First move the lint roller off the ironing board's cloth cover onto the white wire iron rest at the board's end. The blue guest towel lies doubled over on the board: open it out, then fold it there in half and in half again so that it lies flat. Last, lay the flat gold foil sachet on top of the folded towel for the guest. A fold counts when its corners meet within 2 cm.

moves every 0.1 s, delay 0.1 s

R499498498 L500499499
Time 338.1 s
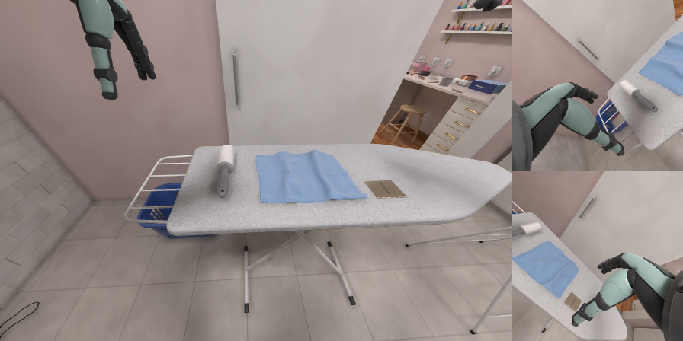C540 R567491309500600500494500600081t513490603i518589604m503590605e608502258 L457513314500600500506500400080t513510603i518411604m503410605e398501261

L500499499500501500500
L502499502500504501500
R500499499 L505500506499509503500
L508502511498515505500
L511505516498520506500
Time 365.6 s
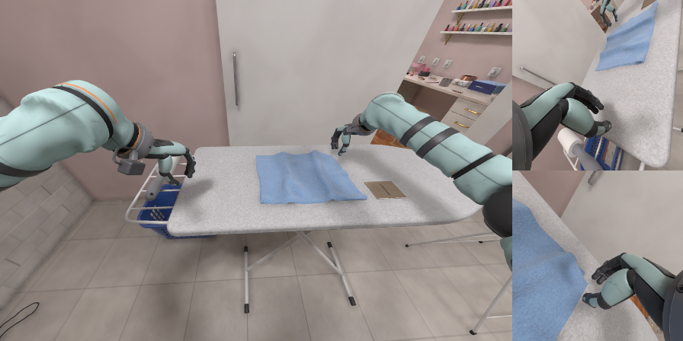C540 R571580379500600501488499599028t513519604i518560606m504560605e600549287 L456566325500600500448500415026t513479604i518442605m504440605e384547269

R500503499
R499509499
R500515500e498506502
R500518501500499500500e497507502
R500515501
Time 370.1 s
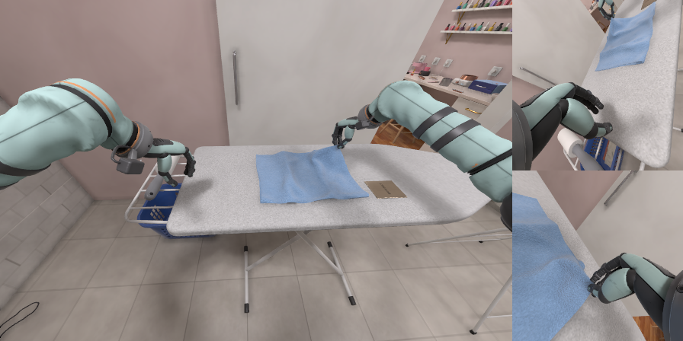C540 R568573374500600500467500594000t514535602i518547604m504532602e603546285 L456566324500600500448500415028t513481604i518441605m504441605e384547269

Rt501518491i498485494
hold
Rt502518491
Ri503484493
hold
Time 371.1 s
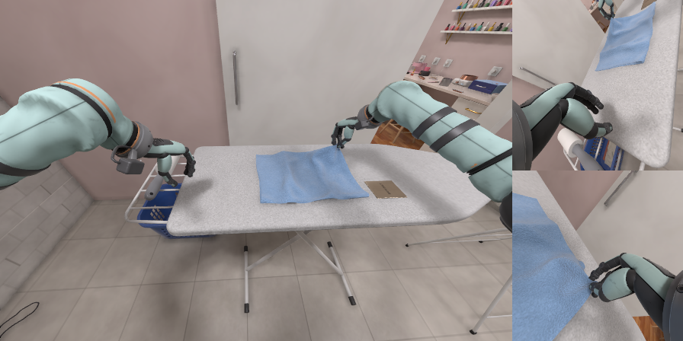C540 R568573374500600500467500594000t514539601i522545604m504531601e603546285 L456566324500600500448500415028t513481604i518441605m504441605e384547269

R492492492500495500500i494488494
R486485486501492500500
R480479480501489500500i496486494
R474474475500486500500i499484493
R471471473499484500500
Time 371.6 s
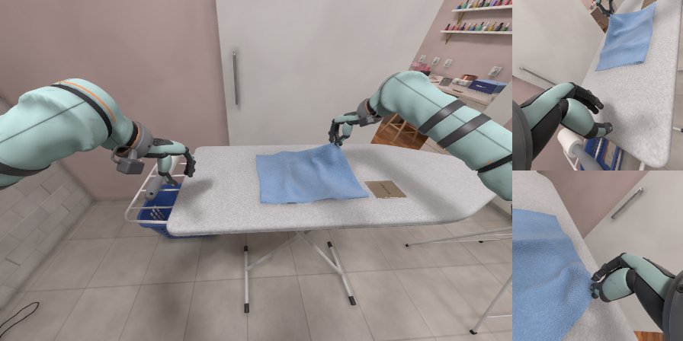C540 R559565365500600501451499587000t513540601i521545605m504529600e604543284 L456566324500600500448500415028t513481604i518441605m504441605e384547269

R469473472499483501500i496486493
R468477471500482501500i493490495
R466485471500482500500
R464493472499483500500
R461501472499483500500i498486493
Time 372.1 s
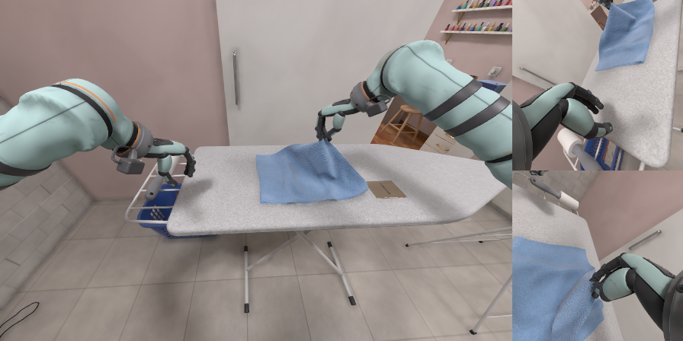C540 R541555351500600501426500567000t510542599i517545605m504529599e603540285 L456566324500600500448500415028t513481604i518441605m504441605e384547269

R460507472499483501500t505512494
R460510472499483501500
R460512473500483500500i494489494
R460513474500483500500i494491495
R460515475500485501500i495489494
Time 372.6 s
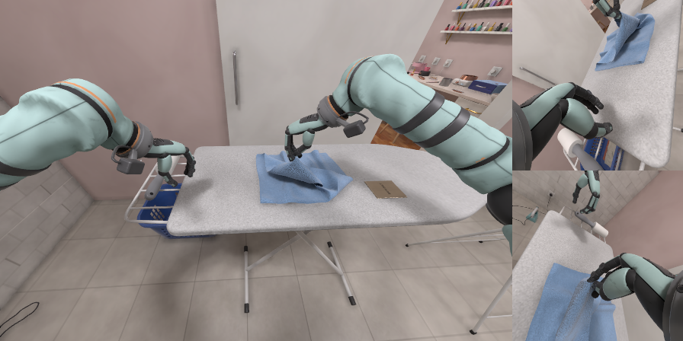C540 R521561337501600501410500543000t511544599i519544604m504529600e598543288 L456566324500600500448500415028t513481604i518441605m504441605e384547269

R461519478499487501500
R463522481500488501500t505509495
R463525483500490501500i500485493
R464527485500491500500
R466527486500492501500
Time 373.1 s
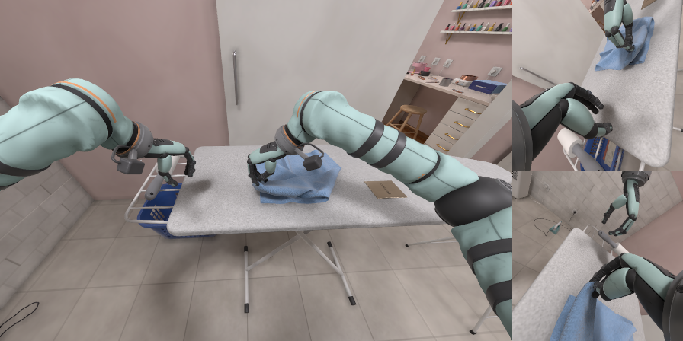C540 R500573327500600500402500521000t510544599i518545604m504529599e588551294 L456566324500600500448500415028t513481604i518441605m504441605e384547269

R470526488500493501500
R477522491500495501500i498486493
R484517494
R491511497500499500500
R496506498
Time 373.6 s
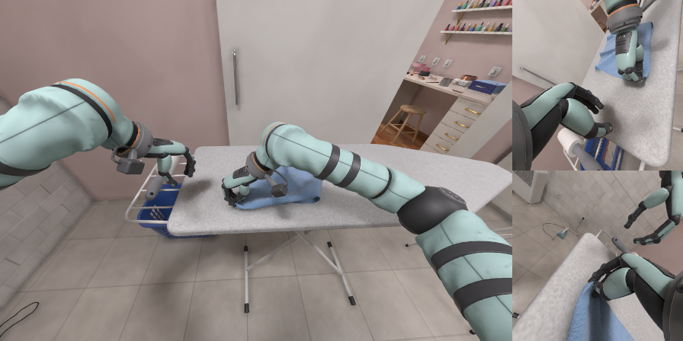C540 R486587322499600500401499511000t511544599i519545604m504529600e576561297 L456566324500600500448500415028t513481604i518441605m504441605e384547269

hold
R501499499
hold
hold
hold
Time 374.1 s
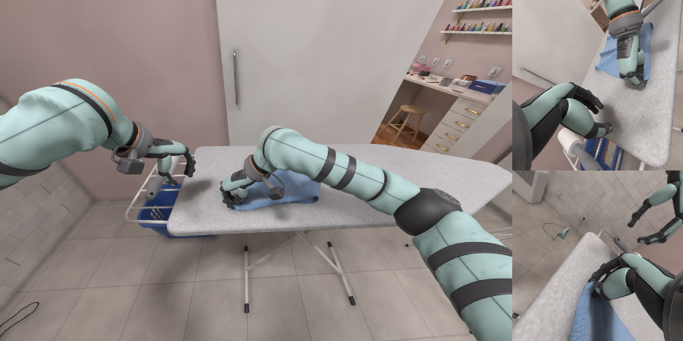C540 R486587322499600500401499511000t511544599i519545604m504529600e576561297 L456566324500600500448500415028t513481604i518441605m504441605e384547269

hold
R501498499
hold
R501498499
hold
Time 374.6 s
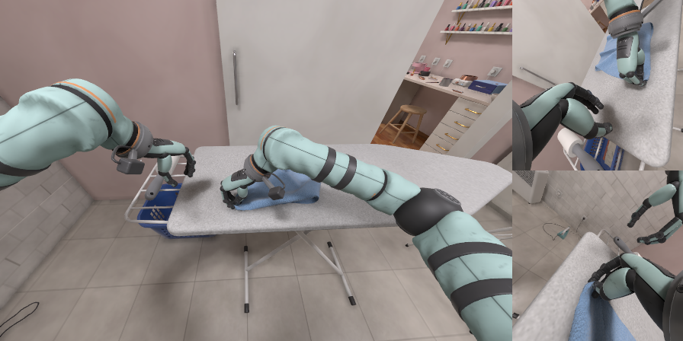C540 R486587322499600500401499511000t511544599i519545604m504529600e576561297 L456566324500600500448500415028t513481604i518441605m504441605e384547269

hold
Rt504506497i497489495m500503502
Rt502493502i498500499m499515505
Rt502478505i499512501m499526507
Rt502473506i500516501m499534508
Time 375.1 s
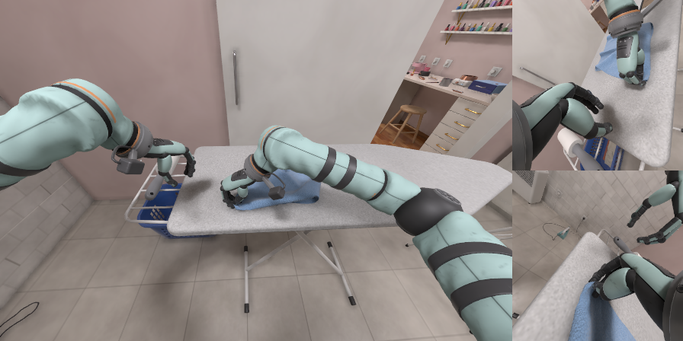C540 R486587322499600500401499511000t511544598i518548605m504532598e576561297 L456566324500600500448500415028t513481604i518441605m504441605e384547269

Rt502468506i499516500m499530507
Rt499480502m500516501
Rt500494500i500503500
Ri500499500m500501500
Rt500502500
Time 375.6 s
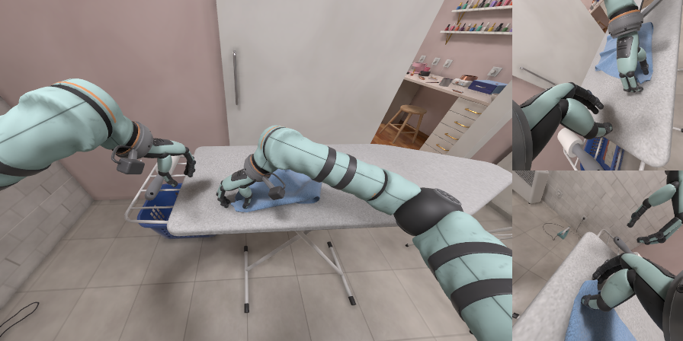C540 R486587322499600500401499511035t513515604i518563605m503562605e576561297 L456566324500600500448500415028t513481604i518441605m504441605e384547269

Ri500499500
R501495499
R501490499
R502482500
R505474503501501500500 L502498499
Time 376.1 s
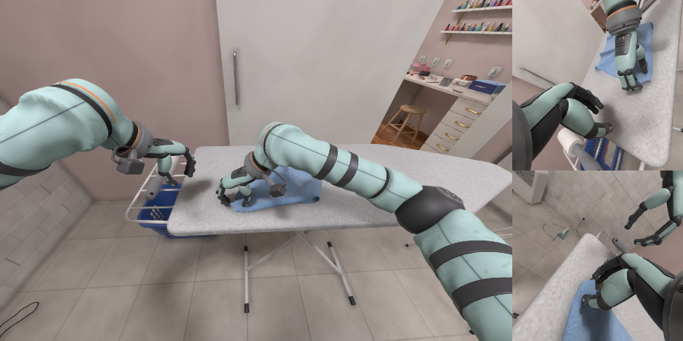C540 R486585322499600500401499511033t513516604i518562605m503562605e576560297 L456566324500600500448500415028t513481604i518441605m504441605e384547269

R512471508500504500500t500502500i500499500m500499500 L504499498500499500500
R521473514500507500500t500507499i500496499m500497499 L506499497500497500500
R531479521500509500500t500502500i500499500m500499500 L509500497500496500500
R538487526500512500500t500499500 L511500497500496500500
R542491529500513500500t500498501 L512500496500495500500
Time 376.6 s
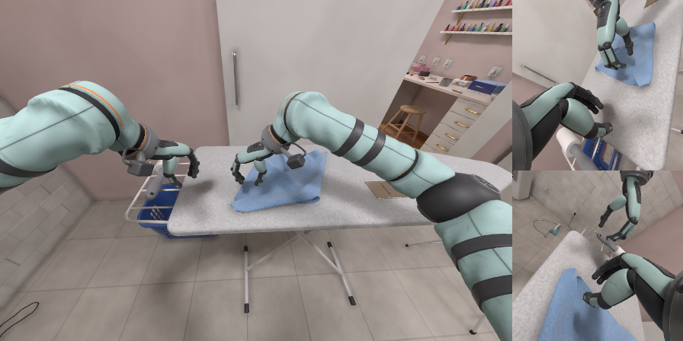C540 R500572332499600500403499525028t513520604i518560605m503560605e584551296 L460567324500600500452500412028t513481604i518441605m504441605e386546271

R543493531500514500500 L512500495500495500500
R542493531500514499500t500502500m500499500 L512500496500495500500
R542493530500513499500t500501500 L512500496500495500500
R542495530500513500500i500499500 L513501496500495500500
R541498530501514500500 L516503497500495500500
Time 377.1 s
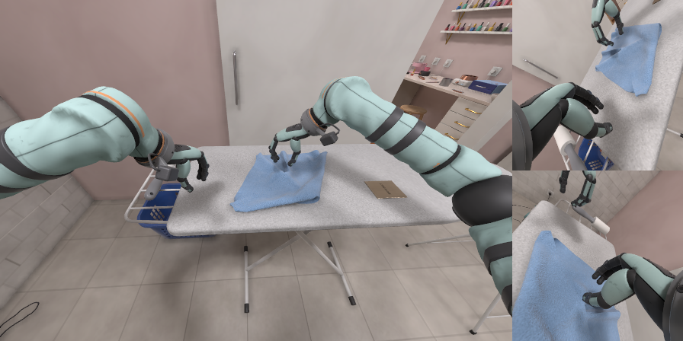C540 R523569350499600499413499549028t513519605i518560605m503559605e593548291 L467568322500600500462500408028t513481604i518441605m504441605e390544275

R541501531501514499500 L519504498500495500500
R540505532501514499500 L521505499500494499500
R539507532501514500500 L523506500500494500500
R539508532501515500500 L524506500501495500500
R540508532501515499500 L524507500501495500500
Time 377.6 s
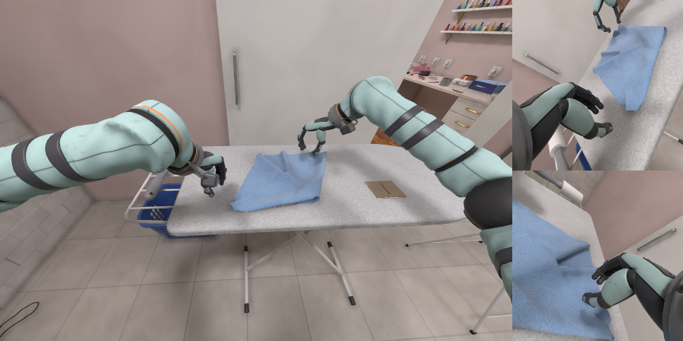C540 R545572368499600500429499571028t513519605i518559605m503559605e595549290 L478571322500600500471500404028t513481604i518441605m504441605e400542282

R539508531501514499500 L523508500500495500500
R534509528501512500500 L521508500500495499500e522508512
R528510523501511500500 L517510500501496499500e518510509
R518508516501508499500 L511510499501498500500
R509505508501504499500 L506507498500499500500
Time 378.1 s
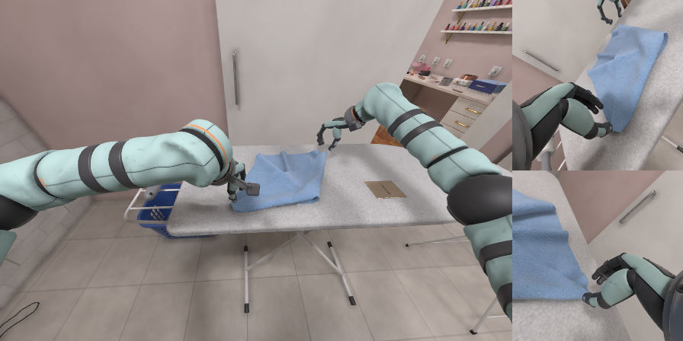C540 R562577382498600500446499584028t513519605i518559605m503559605e590549292 L488577323500600501479501402028t513481604i518441605m504441605e409544287

R503503502501502499500 L502504498
L500501499
hold
hold
hold
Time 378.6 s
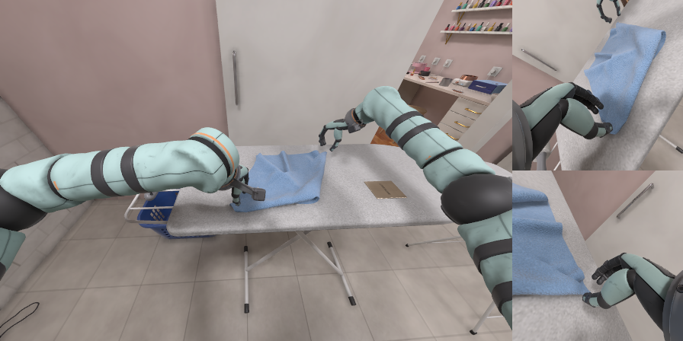C540 R564579384499600501448499585028t513519605i518559605m503559605e589550293 L490579323500600500479500402028t513481604i518441605m504441605e411545288

hold
hold
R498498498 L498499499
hold
R498497497
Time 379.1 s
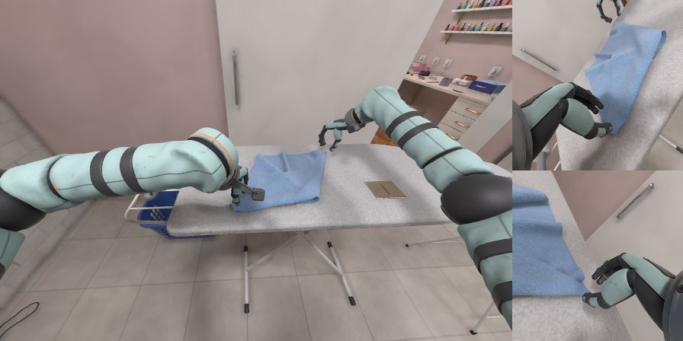C540 R563579384499600501448499585028t513519605i518559605m503559605e589550293 L489579323500600500479500402028t513481604i518441605m504441605e411546288

hold
hold
R500499499501499499500 L499498499500499500500
R500500499502497498500 L497499499
R501500499503494497500 L495500499501498500500
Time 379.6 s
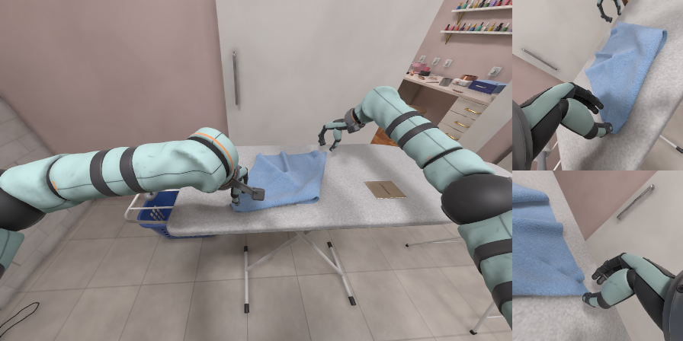C540 R563579384501600502446498584028t513519605i518559605m503559605e589550293 L489579323500600500480500402028t513481604i518441605m504441605e411545288

R502501500505492495500 L493501498501497500500
R502502500507490494500 L491501498500496500500
R503502500508488493500 L491501498500496500500
R503502500507489494500 L492501498500497500500
R502502500506491495500 L492501498500497500500
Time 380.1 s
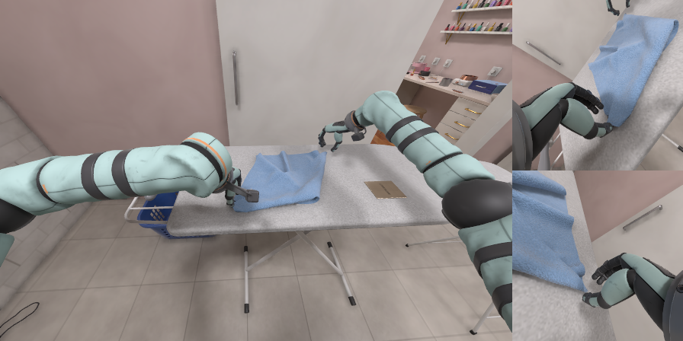C540 R566581386510598515431496572028t513519605i518559605m503559605e590552293 L485581323500600501487501401028t513481604i518441605m504441605e408545286

R502501499504493496500 L494501498
R501500499503496497500 L497500499500499500500
hold
L499498499
hold
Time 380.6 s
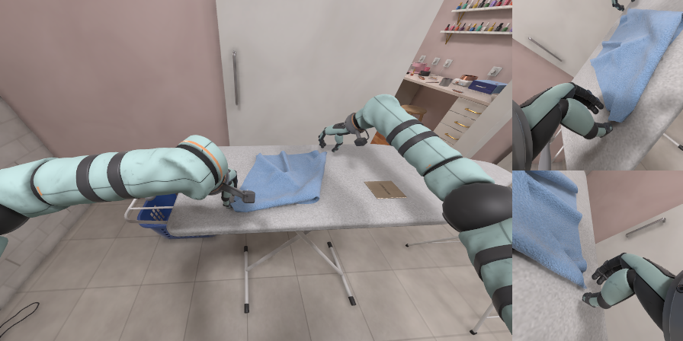C540 R566582386513597521426496567028t513519605i518559605m503559605e591553292 L483581323500600501489501401028t513481604i518441605m504441605e407545286

hold
R498498498500499500500 L500499498501496500500t500501500i500498500m500498500
R497499498 L502500497501492500500t500503500i500496500m500496500
R496500498499500500500 L503501497500488500500t500504500
R496502498 L504502497500485500500i500497500
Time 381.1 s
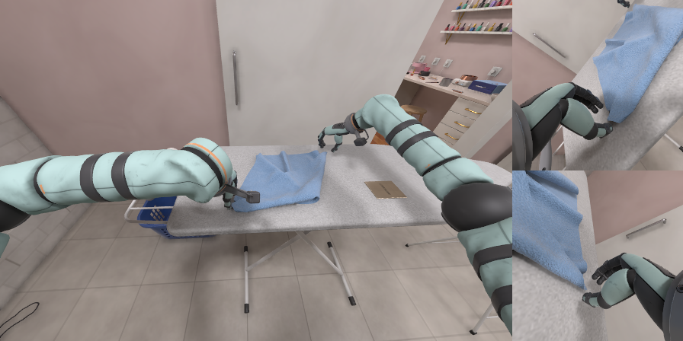C540 R565582386513597520425496566028t513519605i518559605m503559605e590553293 L484582322500600501500501400033t513483604i518438605m504437605e410543287

R496505498499500501500 L503505497500487500500t500503500i500498500m500498500
R497509498 L502507497500491500500
R498510498 L501508498500495500500
R498509498 L500507499
L499504499
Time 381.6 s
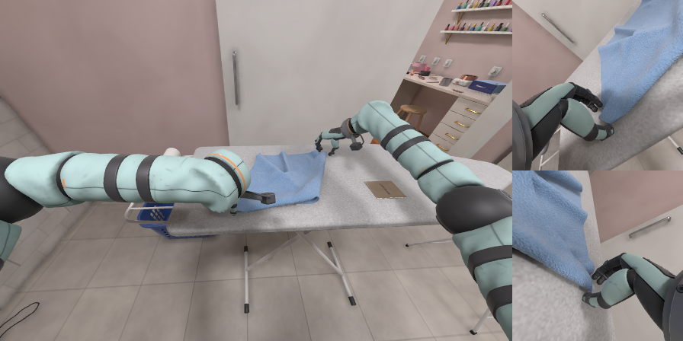C540 R564588386512597519425496566028t513519605i518559605m503559605e590556293 L485586321500600501515501401038t513486604i518436605m504436605e414541289

R499501498
hold
Rt501503500i500498500m500498500 Lt500497500i500503500m500503500
Rt501505500i500496500m500495500 Lt500495500i500505500m500505500
Li500505500
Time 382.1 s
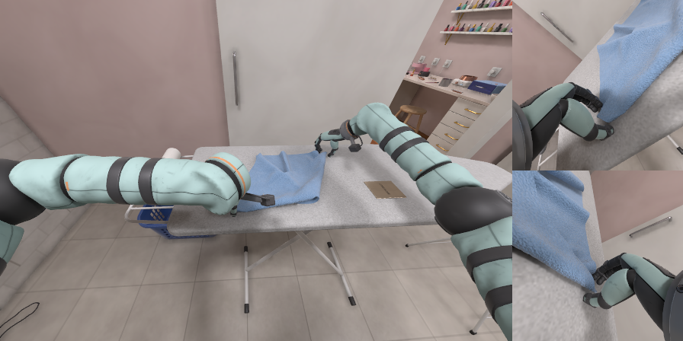C540 R564588386512597519425497566026t512520605i518558605m503557605e590556293 L485587322500600501515501401033t513484604i518438605m504438605e414542289

Rt501506500i500496500m500495500 Lt500496500i500505500m500505500
Rt501506500i500496500m500495500 Lt500497500i500505500m500505500
Rt501506499i500496500m500495500 Lt500497500i500505500m500505500
Rt501507499i500496500m500495500 Lt500497500i500505500m500505500
Ri500496500m500495500 Lt500497500i500505500m500505500
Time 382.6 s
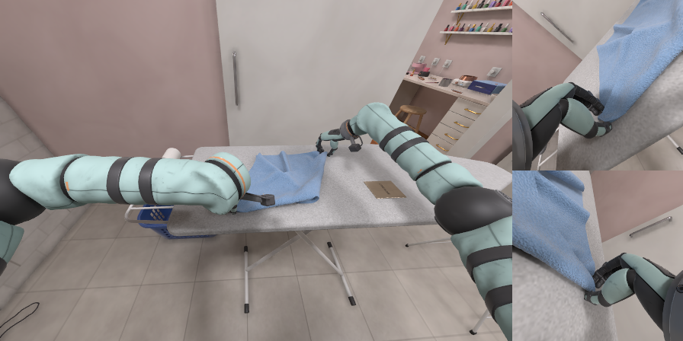C540 R564588386512597519425497566014t511524605i517552605m503550605e590556293 L485587322500600501515501401021t513479604i518446605m504445605e414542289

Rt501505500i500496500m500495500 Lt500497500i500505500m500505500
Rt501504500i500496500m500495500 Lt500496500i500505500m500505500
Rt500504500i500496500m500495500 Lt500496500i500506500m500505500
Rt500504500i500495500m500495500 Lt500496500i500506500m500505500
Rt500504500i500494500m500495500 Lt500496500i500506500m500505500
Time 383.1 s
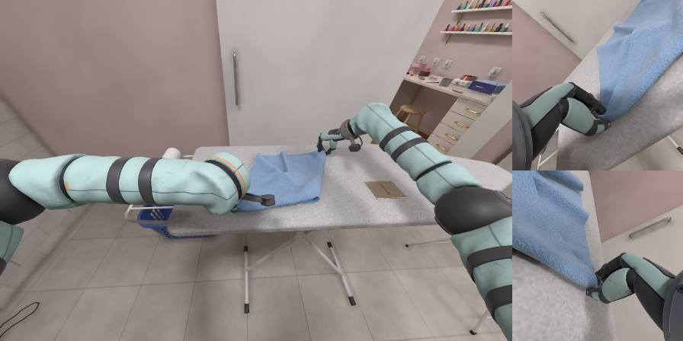C540 R564588386512597519425496566002t512531604i517549606m503542606e590556293 L485587322500600501515501401008t513474604i518453606m504453605e414542289

Rt500504500i500493499m500495500 Lt500496500i500506499m500505500
Rt500505500i500491498 Lt500496500i500507498m500505500
Rt500506500i500491498 Lt500495500i500506498m500505500
Rt500507500 Lt500495500m500505500
Rt501509497m501496497 Lt500493500
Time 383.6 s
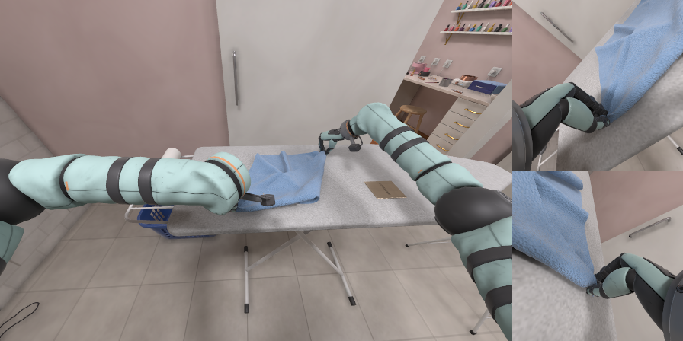C540 R564587386512597519425496566000t512533606i518544606m503540607e590556293 L485587322500600501515501401000t513471605i518458605m504459606e414542289

Rt502519492i498486494m501492495 L500499499t500492498i499504499m500503499
Rt504530486i497479490m501489493 Lt502482493i498511495m501506496
Rt504532485i498478489m502489493 Lt503472487i497519491m501510494
Lt503470486i496520490m501510494
hold
